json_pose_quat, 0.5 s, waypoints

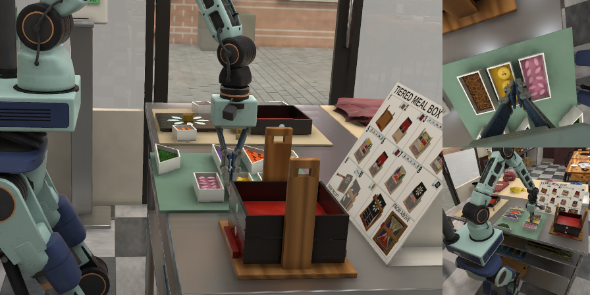R 448 -176 52, 0 0 -100, -100 -1 0, 2. Base. Camera 201 -1730 578, 14 95 -28, 99 -13 5
{"arm": {"position": [0.448, -0.176, 0.052], "rotation": [0.001, -0.710, 0.704, 0.000], "gripper": 0.002}, "base": [0.000, 0.000, 0.000]}

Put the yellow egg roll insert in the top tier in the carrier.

{"arm": {"position": [0.448, -0.176, 0.087], "gripper": 0.000}}
